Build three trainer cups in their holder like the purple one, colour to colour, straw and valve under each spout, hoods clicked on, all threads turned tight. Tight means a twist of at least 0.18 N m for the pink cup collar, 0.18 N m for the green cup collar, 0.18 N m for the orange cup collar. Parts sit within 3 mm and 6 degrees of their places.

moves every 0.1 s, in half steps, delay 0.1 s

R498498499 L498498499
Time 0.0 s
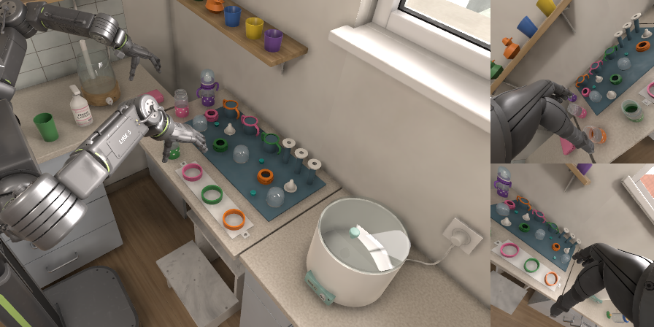C546 R468671425500600500583500556080t513490603i518589604m503590605r489590602l476588586e426622339 L427678524500600500417500445081t513510603i518411604m503410605r489410602l476412586e333638532

hold
Li501500500r500509501l500502501
Lm501500500r500536496l502520506
Li502500500m502500500r502554473l505545497
Lr502545457l506552474
Lr502522461l504535460
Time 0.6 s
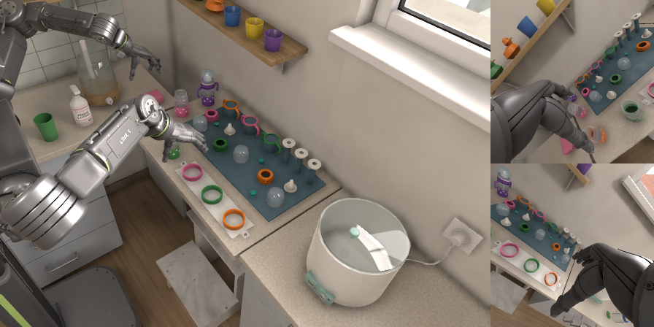C546 R468671425500600500583500556080t513490603i518589604m503590605r489590602l476588586e426622339 L427678524500600500417500445081t513510603i519411604m504410605r489445598l478433591e333638532

Lr501504479
Ll500501487
Ll501500498
Lr500500497l500499498 B501498496
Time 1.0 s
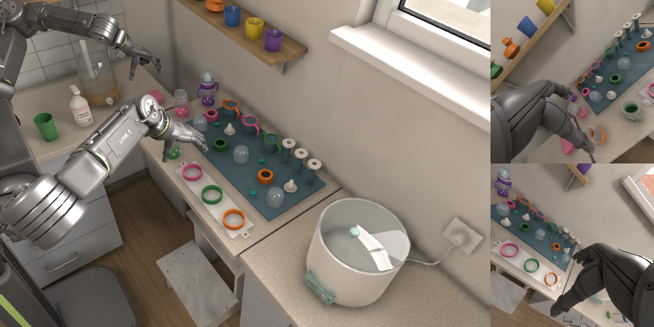C546 R468671425500600500583500556080t513490603i518589604m503590605r489590602l476588586e426622339 L427678524500600500417500445081t513511603i520411604m505410605r492467559l482468553e333638532

Lr500500498l501500498 B504494487
B509488474
R503502495 L503500495r500500499l500500499 B513482460
B516476448
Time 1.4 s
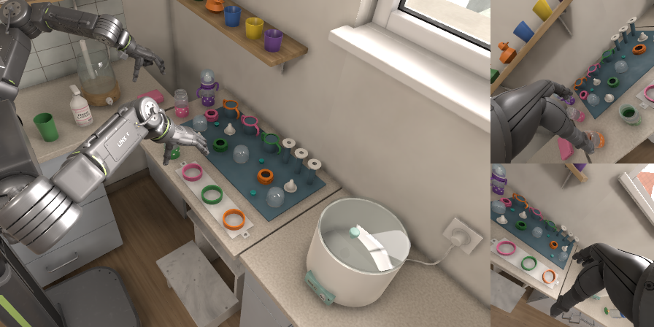C546 R470671420500600500585500553080t513490603i518589604m503590605r489590602l476588586e426622335 L432678521501600500415500448081t513511603i520411604m505410605r492467557l483468551e340638531

B519471438
B522467430
B523464424
B523462421
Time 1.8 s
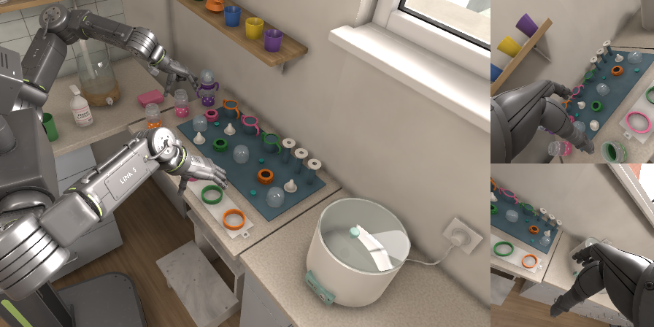C546 R485671387500600500594500535080t513490603i518589604m503590605r489590602l476588586e424622310 L467678494500600500406500466081t513511603i520411604m505410605r492467556l482468550e384638520

B523462420
B523463421
B522465426
B521469433
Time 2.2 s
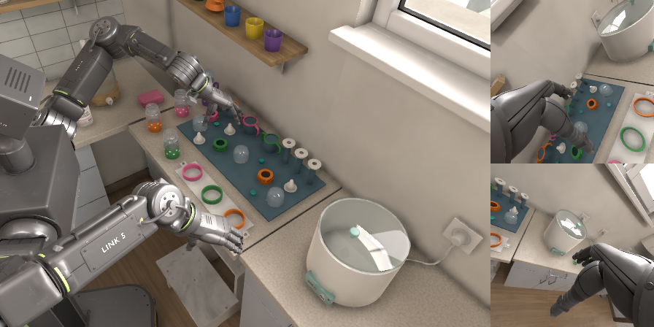C546 R492672347500600500599500513080t513490603i518589604m503590605r489590602l476588586e415622286 L499678454500600500401500488081t513511603i520411604m505410605r492467556l482468550e423638500

B518473442
B515478453
B511484466
B507491479
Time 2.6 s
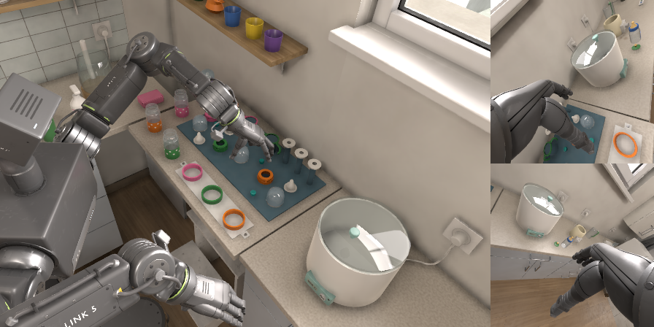C546 R492672320500600500600500498080t513490603i518589604m503590605r489590602l476588586e408622274 L515678426500600500400500502081t513511603i520411604m505410605r492467556l482468550e441638486

hold
hold
hold
hold
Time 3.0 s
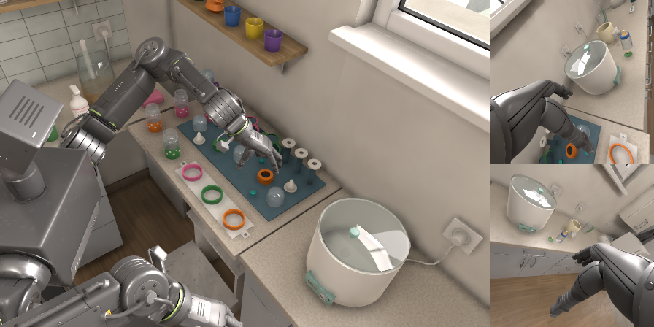C546 R491671314500600500600500495080t513490603i518589604m503590605r489590602l476588586e406622271 L517678419500600500400500506081t513511603i520411604m505410605r492467556l482468550e447638481

hold
hold
hold
hold
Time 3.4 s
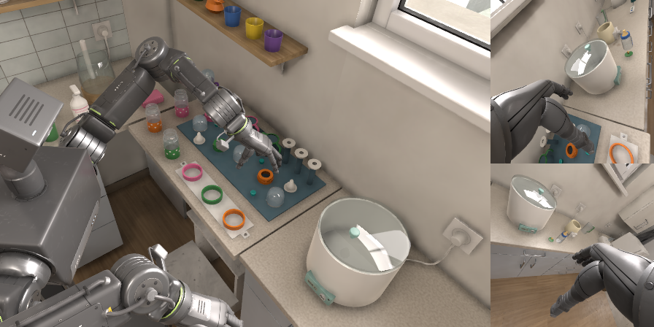C546 R491672314500600500600500495080t513490603i518589604m503590605r489590602l476588586e406622271 L518678419500600500400500506081t513511603i520411604m505410605r492467556l482468550e447638481

hold
R498500499
R498502492506502499500
R500504481516506498500e490518482
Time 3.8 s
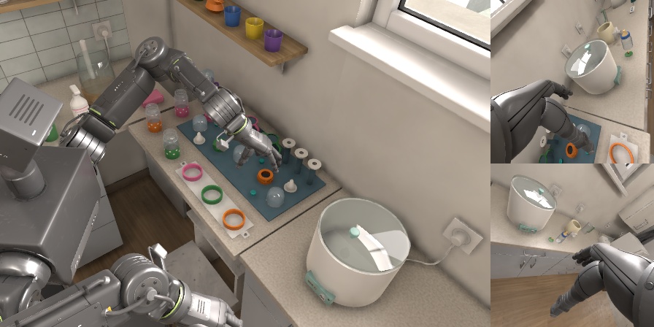C546 R491671315500600500600500495080t513490603i518589604m503590605r489590602l476588586e406622271 L517678420500600500400500506081t513511603i520411604m505410605r492467556l482468550e447638481

R501508469527508496500e480534468
R501514458538512494500e474550456
R501522451549514494500e470570444
R505532448560516492500e467590437
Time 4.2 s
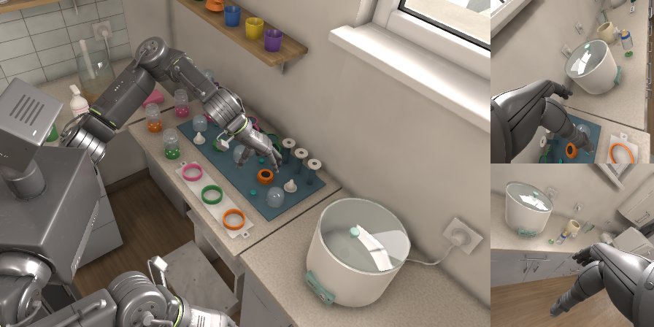C546 R492673311502599513600499491080t513490603i518589604m503590605r489590602l476588586e403627266 L518678420500600500400500506081t513511603i520411604m505410605r492467556l482468550e447638481

R509544451570516491500e469612434
R514556461579516490500e473632436
R520568477586516490500e483654443
R526580498590514490500e494670455
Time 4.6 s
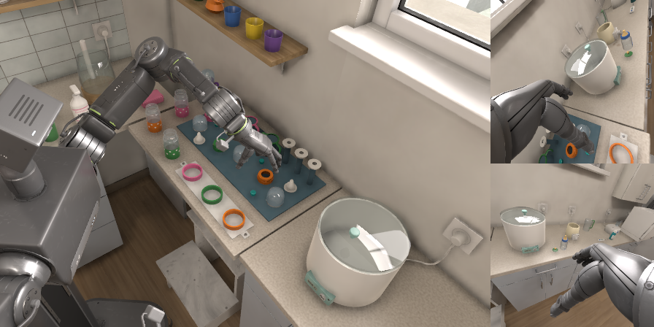C546 R494679303509586550598501481080t513490603i518589604m503590605r489590602l476588586e398645255 L517678419500600500400500506081t513511603i520411604m505410605r492467556l482468550e447638481

R533596522592510491500
R540610553587506495500e536690493
R544628586577498500500e555696515
R544640630564490504500e577692539
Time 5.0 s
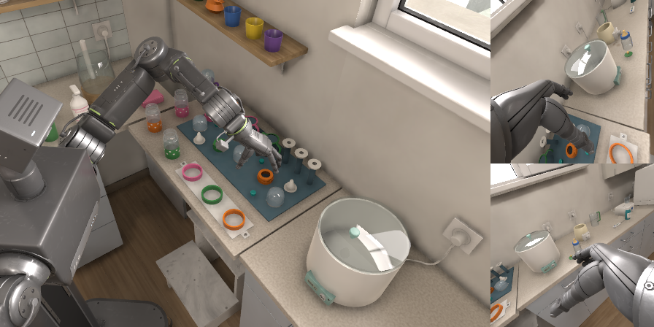C546 R500693306516548586597508477080t513490603i518589604m503590605r489590602l476588586e399676249 L517678419500600500400500506081t513511603i520411604m505410605r492467556l482468550e447638481

R536646677552480505500e596680566
R521638722540470505500e607660588
R498618760531462504500e617636606
R473592784522456500500e621612621
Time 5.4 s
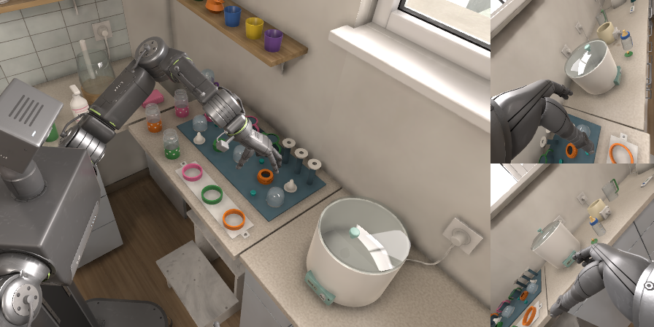C546 R506717333506515599598517492080t513490603i518589604m503590605r489590602l476588586e413708259 L518678419500600500400500506081t513511603i520411604m505410605r492467556l482468550e447638481

R446568793515452495500e619586631
R420546785507448490500e614560635
R399530766502448487500e603536635
R384518737497450483500e591518627
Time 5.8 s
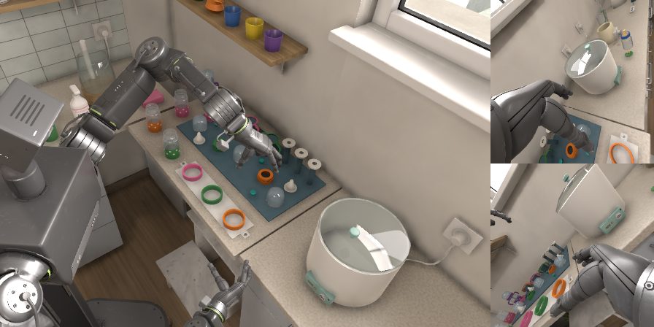C546 R496731388474503597596514525080t513490603i518589604m503590605r489590602l476588586e437727287 L518678420500600500400500506081t513511603i520411604m505410605r492467556l482468550e447638481

R378510702496454481500e578504618
R382508664496458481500e563496604
R394508629496464481500
R412506593495472482500
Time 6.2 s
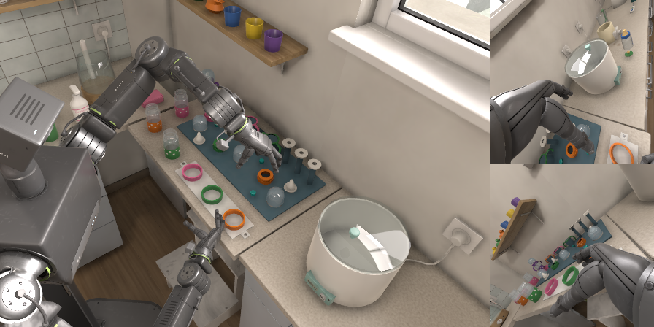C546 R477733419452507588588506547080t513490603i518589604m503590605r489590602l476588586e447728302 L517678420500600500400500506081t513511603i520411604m505410605r492467556l482468550e447638481

R435504562494480487500
R461504534
R481502514498494496500e511494512
hold
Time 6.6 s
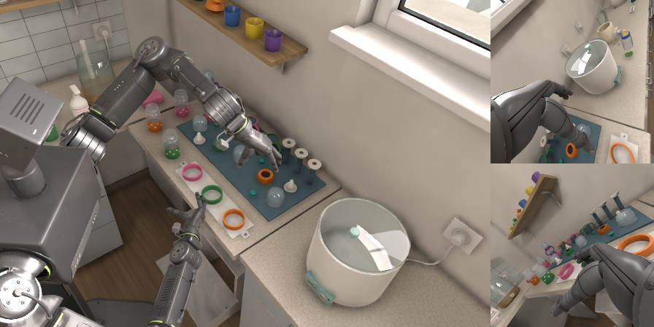C546 R464734433441514580580500559080t513490603i518589604m503590605r489590602l476588586e452726312 L517678420500600500400500506081t513511603i520411604m505410605r492467556l482468550e447638481

hold
hold
hold
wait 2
R498496496
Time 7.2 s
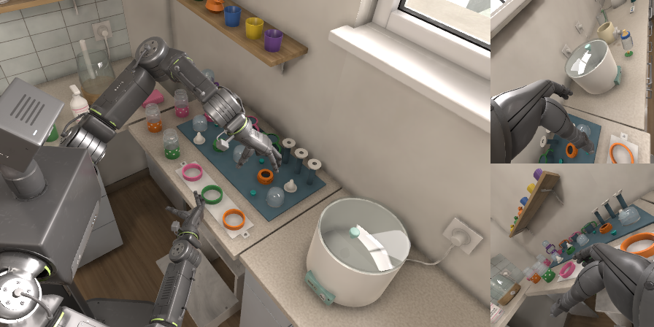C546 R463734433441514579580500560080t513490603i518589604m503590605r489590602l476588586e452726312 L517678420500600500400500506081t513511603i520411604m505410605r492467556l482468550e447638481

R496496495
hold
hold
hold
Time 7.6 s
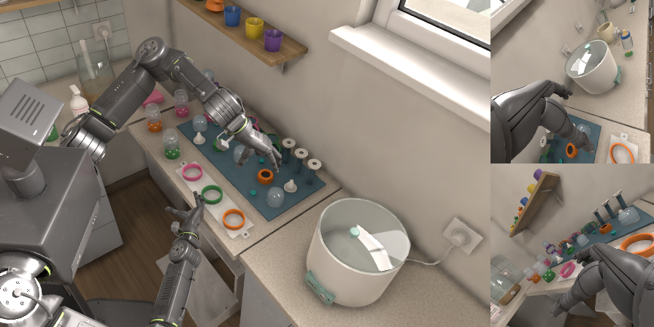C546 R463734433441514579580500560080t513490603i518589604m503590605r489590602l476588586e452726312 L517678420500600500400500506081t513511603i520411604m505410605r492467556l482468550e447638481

L486506522t500496501i500507501m500504500
L475512548t500491501i500512501m500509500
L460520582500498500500t500489501i500509501m500512500
L451526604t500494500i500505500m500510500
L444530617t500495500i500503500m500505500e420566581
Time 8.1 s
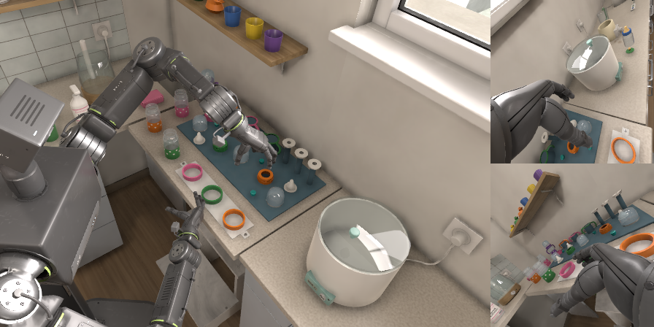C546 R463734432441514579580500560080t513490603i518589604m503590605r489590602l476588586e452725312 L514680426500600500400500505070t513503605i520421605m505418605r492467556l482468550e443642487

L441532622t500495501i500503500e413578577
L440534623502498501500t500482500i500509500m500507499r500500498l500499498e409588569
L439534625t500495500i500501500m500502500r500499500l500499500e405598560
L439534625502498501500t500488499i500505500m500507499r500499498l500500499
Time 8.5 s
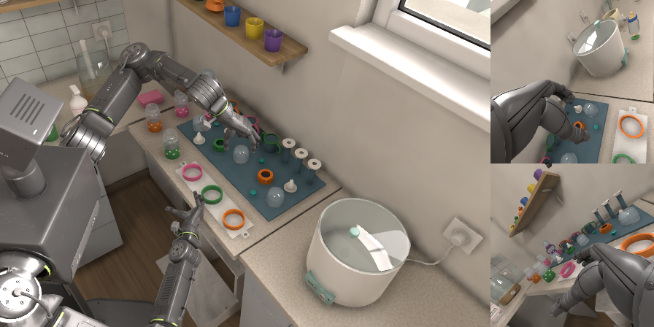C546 R463734433441514579580500560080t513490603i518589604m503590605r489590602l476588586e452726312 L505686447501600500400501505057t513495605i520426606m505425605r492467555l482467550e428655501

L439534625501498503500t500508500i500496500m500497501r500500501l500500501
L439534625t500508500
L441534626502498501500
L440534628502498501500m500498500e410582503
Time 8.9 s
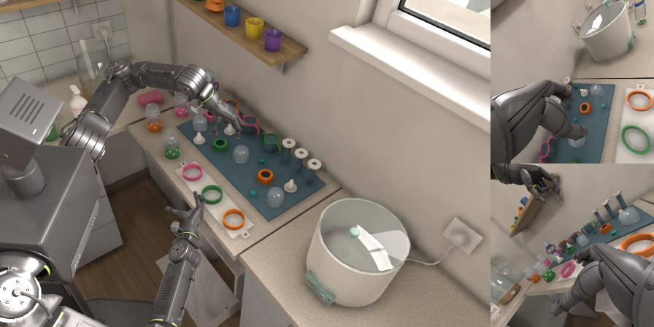C546 R463734433441514579580500560080t513490603i518589604m503590605r489590602l476588586e452726312 L495692469500600499400501503054t513493605i520426606m505426605r492466555l482467550e411674507

L440534628e410562495
L437534628502496501500e412536492
L438532627e411520489
L438534627e418498489
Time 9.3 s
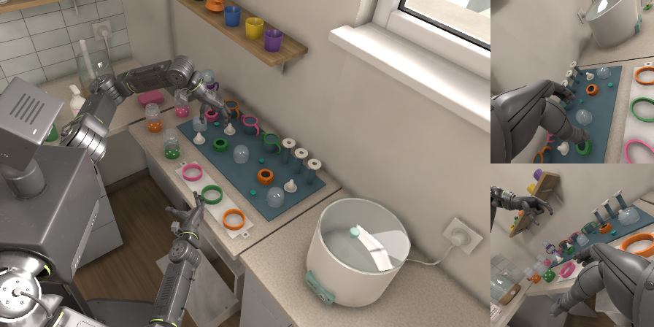C546 R463734433441514579580500560080t513490603i518589604m503590605r489590602l476588586e452726312 L485698490501600499400501502060t513497605i520425606m505424606r492467556l482467550e395686507

L440532628502498501500e424486488
L440534628e433470489
L440532628502496501500e444468490
L440532628e462476492
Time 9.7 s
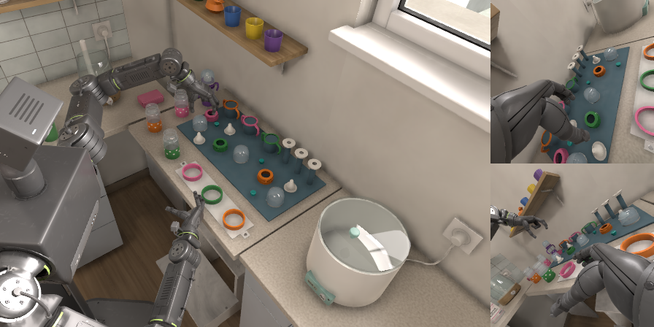C546 R463734433441514579580500560080t513490603i518589604m503590605r489590602l476588586e452726312 L474704512500600499400500501060t513497605i520425606m505424606r492467556l482467550e382685505

L441530626503496499500e473476494
L441532626
L440532628
L441532626
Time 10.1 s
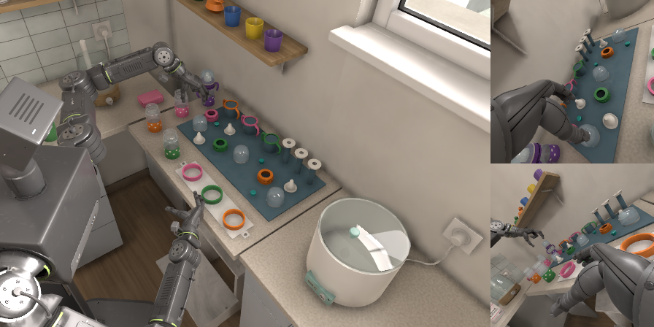C546 R463734433441514579580500560080t513490603i518589604m503590605r489590602l476588586e452726312 L464710534500600499400500500060t513497605i520425606m505424606r492467556l482467550e376681504

R498498499 L441534626502496501500
L442534620
L446534615e558488514
L454536595503498499500
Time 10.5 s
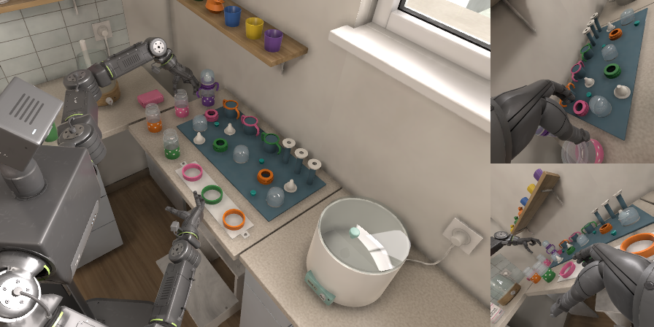C546 R463734433441514579580500560080t513490603i518589604m503590605r489590602l476588586e452726312 L454716556500600499400500498060t513497605i520425606m505424606r492467556l482467550e380681505

L465540571
L479530539
L491514518
hold
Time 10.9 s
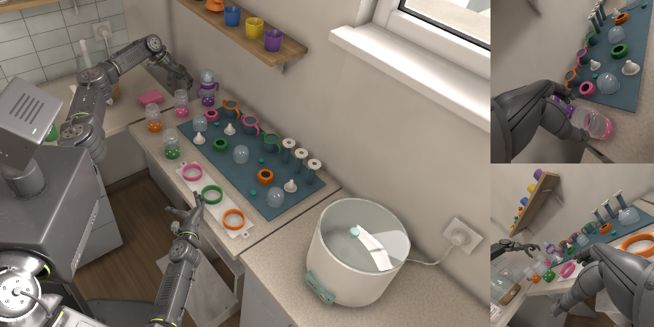C546 R463734433441514579580500560080t513490603i518589604m503590605r489590602l476588586e452726312 L447723570500600499400500497060t513497605i520425606m505424606r492467556l482467550e389680507

hold
hold
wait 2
L499498494
L497498493
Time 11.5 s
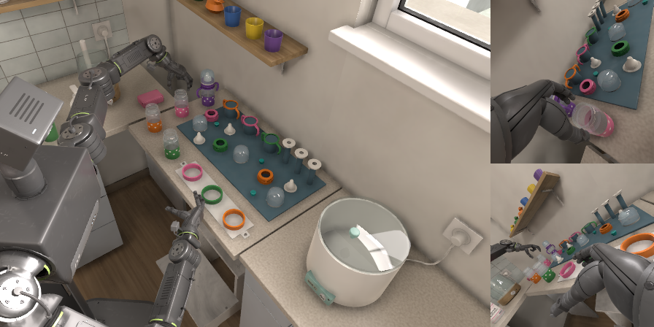C546 R463734433441514579580500560080t513490603i518589604m503590605r489590602l476588586e452726312 L447723571500600500400500497060t513497605i520425606m505424606r492467556l482467550e390680507

hold
hold
hold
L501524496
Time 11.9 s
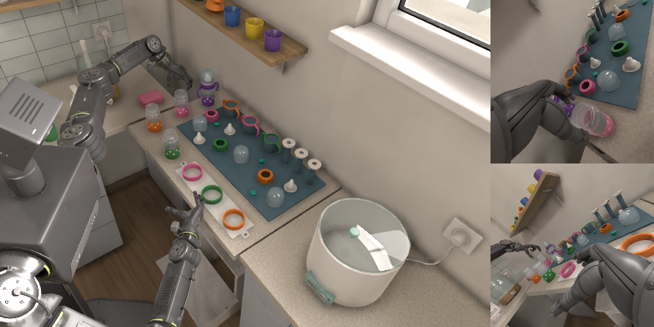C546 R463734433441514579580500560080t513490603i518589604m503590605r489590602l476588586e452726312 L447723571500600500400500497060t513497605i520425606m505424606r492467556l482467550e389680507

L502546497
L502544497
hold
hold
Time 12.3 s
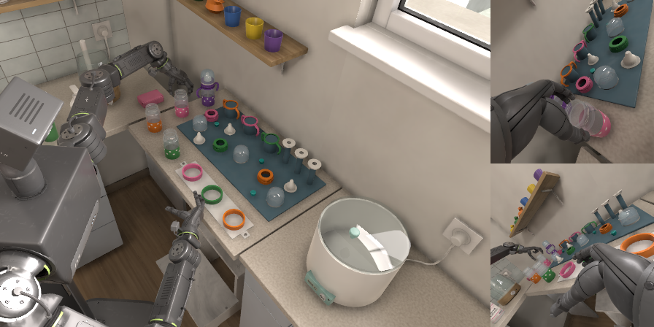C546 R463734433441514579580500560080t513490603i518589604m503590605r489590602l476588586e452726312 L448730571500600500400500497060t513497605i520425606m505424606r492467556l482467550e390681507

hold
hold
hold
L499498497500498500500t500499500i500502500m500503500
Lt500493500i500507500m500508500
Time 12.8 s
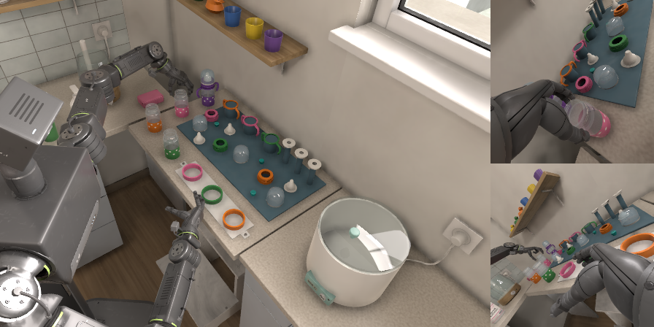C546 R463734433441514579580500560080t513490603i518589604m503590605r489590602l476588586e452726312 L448730571500600500400500497060t513497605i520425606m505424606r492467556l482467550e390682507

Lt500489500i500511500m500512500
L497498498t500490500i500511500m500512500
Lt500490500i500511500m500512500
L498494496t500498499i500501499m500501499
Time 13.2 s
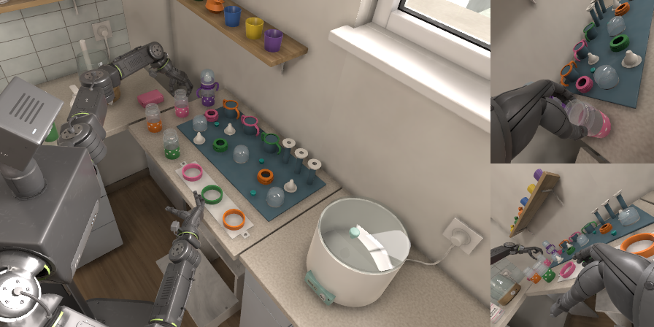C546 R463734433441514579580500560080t513490603i518589604m503590605r489590602l476588586e452726312 L448730571500600500400500496043t513490605i520434606m505435606r492467556l482467550e390682507

L500474493t500490499i500503499m500503498r500499498l501500499
L504450486t501482497i499505498m500505497r500500497l501500498
L516432468t501481497i499508499m500507498
L529426445t502480497i499510499m500510498r500500498l500500498
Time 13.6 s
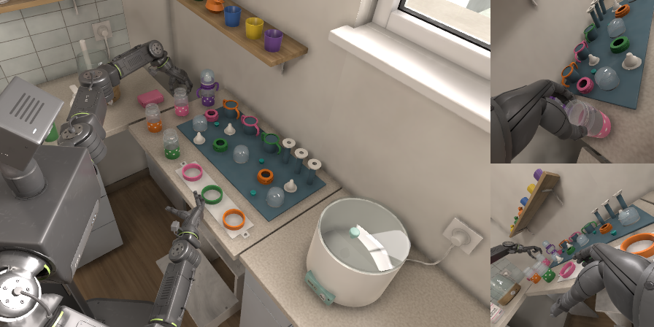C546 R463734433441514579580500560080t513490603i518589604m503590605r489590602l476588586e452726312 L448725570500600500400500496042t513489604i520434605m505435605r492466554l482467549e388680507

L543428420r500500498l500500498
L552434403i499511499r500500498
L557450389r500500498l501500498
L556468379
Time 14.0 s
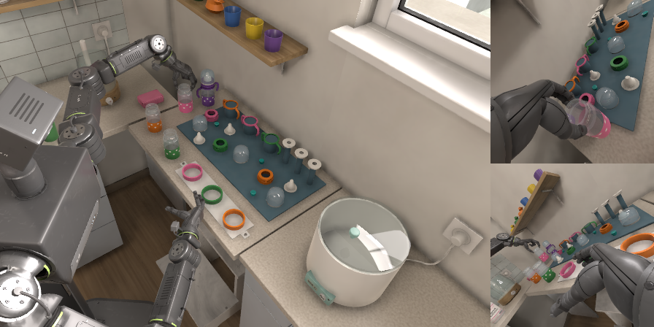C546 R463734433441514579580500560080t513490603i518589604m503590605r489590602l476588586e452726312 L455715559500600501400500496041t513488605i520434605m505436605r492466552l482467547e382678506

L553486372r500500498l500500498
L547498368
L537506364e478498493
L527512362r500499498l500499499e477498492
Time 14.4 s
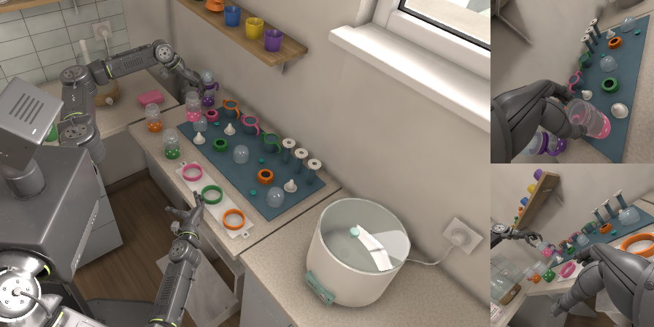C546 R463734433441514579580500560080t513490603i518589604m503590605r489590602l476588586e452726312 L465711538500600501400500496041t513489605i520435606m505436605r492467550l482467545e377677504

L516516360e481500492
L507518359e481494492
L497518359e479496491
L489518361497502501500r499499499l500499499e484496492
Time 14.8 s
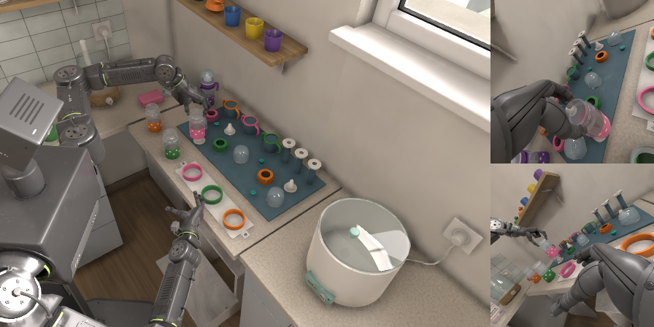C546 R463734433441514579580500560080t513490603i518589604m503590605r489590602l476588586e452726312 L469714515500600501400500496041t513489605i520435606m505436605r492466548l482466544e373676503

L484516365e487498494
L481518373e492498494
L481526394e497498501
L486532419e501498503
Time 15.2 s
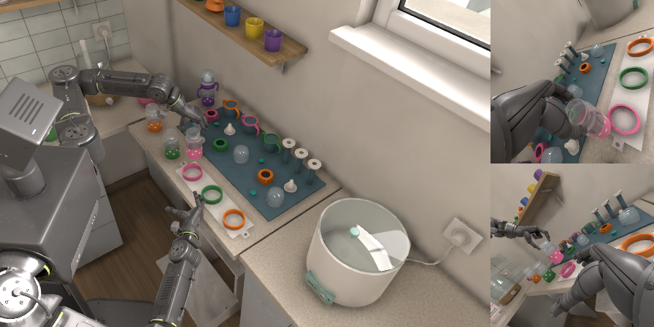C546 R463734433441514579580500560080t513490603i518589604m503590605r489590602l476588586e452726312 L467717492500600501400500497041t513489605i520435606m505436605r491465547l482465543e370675501

L490526453e502498504
L494514477e502502501
hold
hold
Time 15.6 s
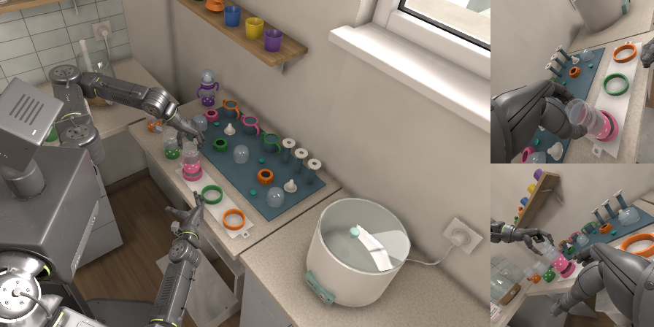C546 R463734433441514579580500560080t513490603i518589604m503590605r489590602l476588586e452726312 L466721482500600500400500497041t513489605i520435606m505436605r491465547l482465543e370675501

hold
L502506501494500498500
L502514504489500498500
L502522504
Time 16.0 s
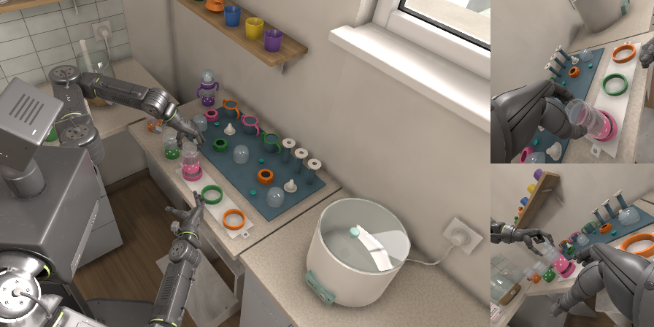C546 R463734433441514579580500560080t513490603i518589604m503590605r489590602l476588586e452726312 L466722482500600499400500497041t513489605i520435606m505436605r491465547l482465543e370675501

L499526502
L498528499
L498528499
L497520498
